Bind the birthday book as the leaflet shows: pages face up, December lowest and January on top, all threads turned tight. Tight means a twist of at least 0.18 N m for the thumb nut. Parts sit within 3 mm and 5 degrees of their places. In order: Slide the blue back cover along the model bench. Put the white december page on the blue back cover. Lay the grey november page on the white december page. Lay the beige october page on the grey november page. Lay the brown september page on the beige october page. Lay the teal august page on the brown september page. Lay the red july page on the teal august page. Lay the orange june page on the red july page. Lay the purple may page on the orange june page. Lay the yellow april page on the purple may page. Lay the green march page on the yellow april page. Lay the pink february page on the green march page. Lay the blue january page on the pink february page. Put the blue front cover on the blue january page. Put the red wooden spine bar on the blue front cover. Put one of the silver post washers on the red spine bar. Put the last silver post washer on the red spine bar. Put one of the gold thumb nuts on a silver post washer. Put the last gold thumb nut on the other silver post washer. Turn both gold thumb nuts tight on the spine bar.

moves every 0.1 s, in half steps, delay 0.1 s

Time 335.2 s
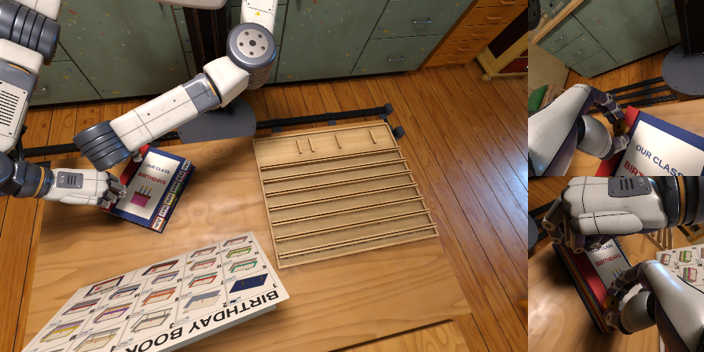C566 R417646300500600500598500520021t514527625i524562626m506563626r490540566l478539559e383596370 L426646328501600499565499424024t515473624i524434625m506433625r490459556l478458551e500589355

R498500498500534500500t503524493i499494497m500495497r500500497 L500500500500400502500t500502500i500498500r500500503l500501501
R500500500500562500500t502518495i499494498m500495498l501500497e433560542 L500500500498398502500i500498500m500499500r500501503l501502505
R500500502500582500500t502515496r500500497l500500498 L498500500498404502500r500501507l500501504
R502500502500590498500i498493498r500500497l500500498 L498498500500414502500i500499500m500499500l500500504
R500500500500596498500t503516496m500493498r500500497l500500498 L500500502500418502500r500501503l500501504e533500507
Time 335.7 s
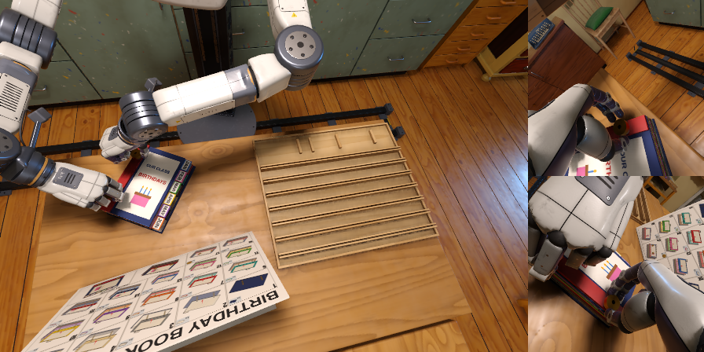C566 R417646300499600500597501476017t513531624i524563625m506564625r490540562l479539556e372607377 L426646328501600499600499499029t515475624i524431625m506431625r490460561l478460555e524589356

R502500500500596498500t503518495i498492498m500492497r500500497l501501498e472552549 L500500502500416502500t500501500r500500502l501501504e520544516
R502500500500598500500t504519494i498491497m500491496l500501498 L500500500498416502500r500500502l501501503e504566520
R502500500500604500500t504520493i498490497r500501497l500501498 L500500498498416500500r500500502
R500500498500608500500l500500498 L500500496498422500500
R500500498500600500500l500501498 L498500498500450500500r500500501
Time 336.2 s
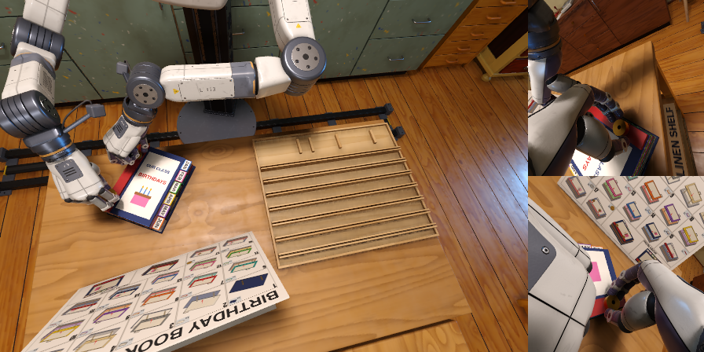C566 R417646300500600500543500410017t514531625i524563625m507564625r490541558l479541553e365619389 L426646328500600500576500565030t515476624i524431625m506431625r490460565l479461559e527597359

R500500498500584500500r499501499 L500502500500478500500
R502500498500552502500
hold
Rr500501499
hold
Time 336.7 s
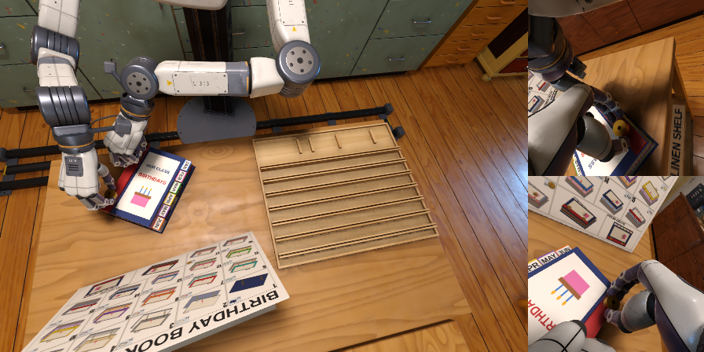C566 R417646300500600500495500400017t514531625i524563625m507564625r490542557l478542551e372623389 L426646328500600499564500577030t515476624i524431625m506431625r490460566l479461559e525599359

hold
hold
hold
L500502500
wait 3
Rt502511498i499495499m499496499 L500500500500502500500t500490500i500510500m500510500
R500500498500494500500t499500500i500499500m500499500 L500500498t500496500i500502500m500502500
R502500498500476500500t500498500i500502500m500502500 L500500498500502500500i500504500m500504500
